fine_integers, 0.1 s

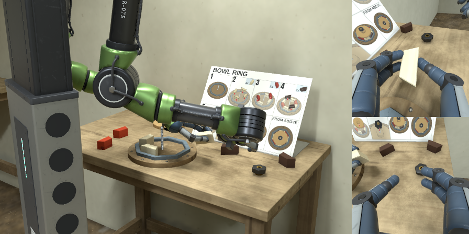R 402 -221 132, 71 42 -57, 51 -86 0, 38, tips 0 -28 145, 12 27 146, -12 27 146. L 406 -38 102, 70 -59 -41, -70 -69 -20, 21, tips 0 19 144, 12 -19 146, -12 -19 146. Base. Camera -431 -1092 600, 54 79 -31, 83 -56 0
40233,-22051,13164,-24990,-6758,-13001,3784,0,-2841,14538,1151,2651,14606,-1152,2655,14614,40627,-3799,10177,21812,-10884,15407,2100,0,1867,14431,1152,-1941,14608,-1152,-1945,14623,0,0,0

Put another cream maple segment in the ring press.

40239,-22051,13158,-24997,-6756,-12991,3745,0,-2805,14555,1152,2658,14599,-1152,2662,14608,39369,-1376,11361,24525,-4969,15467,640,0,822,14040,1151,-973,14311,-1151,-1045,14366,18,-4,0
